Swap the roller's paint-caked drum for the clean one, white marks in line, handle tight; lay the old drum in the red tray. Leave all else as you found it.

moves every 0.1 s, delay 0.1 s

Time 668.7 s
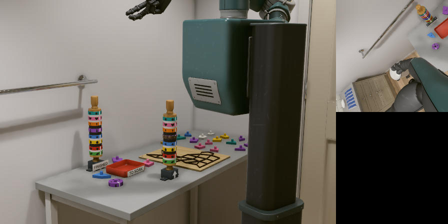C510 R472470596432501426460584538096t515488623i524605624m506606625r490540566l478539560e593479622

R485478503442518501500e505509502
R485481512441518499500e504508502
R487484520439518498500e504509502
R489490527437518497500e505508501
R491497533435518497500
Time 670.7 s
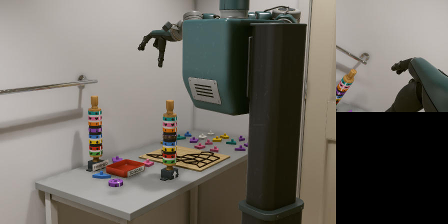C510 R485524651462589524443457571096t515488623i524605624m506606625r490540566l478539560e601490623

R524533495476524500500e502503500
R523529493479522499500e502503500
R521525493482519498500e503500499
R519521493486517498500
R516516493489514498500
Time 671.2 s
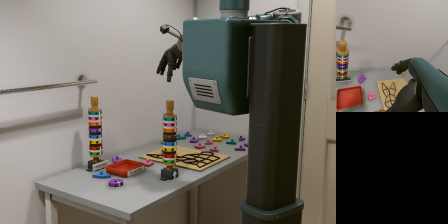C510 R497540648469595503476490597096t515488623i524605624m506606625r490540566l478539560e602491623

R512513494491511498500
R508509495494508499500
R505505496497505499500
hold
hold
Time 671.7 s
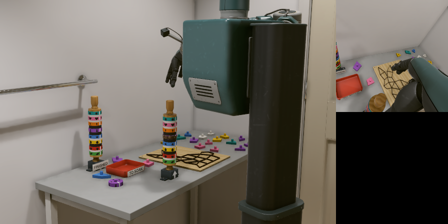C510 R501544646471596497489500599096t515488623i524605624m506606625r490540566l478539560e602492623

hold
R500500498500500500500
Rt500501500i500497501m500499500
R500501498500503501500t500506501i500490501m500493500
R499504498500509503500t500512501i500485501m500488500
R499510498500518507500t500514501i500488500m500488500e492503504
R499516497501528511500t500513500i500490500m500488500e485503506
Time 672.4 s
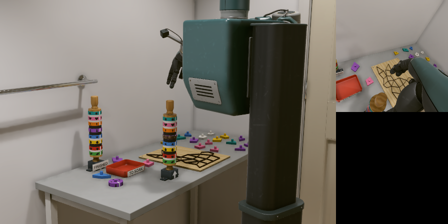C510 R501546646466594501503500600080t515499624i524591626m506596625r490540566l478539560e600492624

R499520496503535513500t500512500i500489500m500488500
R498522495506539514500t500513500i500488500m500488500
R498524495506536512500t500513500i500489500m500488500
R498527495505530509500t500505500i500495500m500490500e461515509
R499524497504521505500t500503500i500496500m500495500
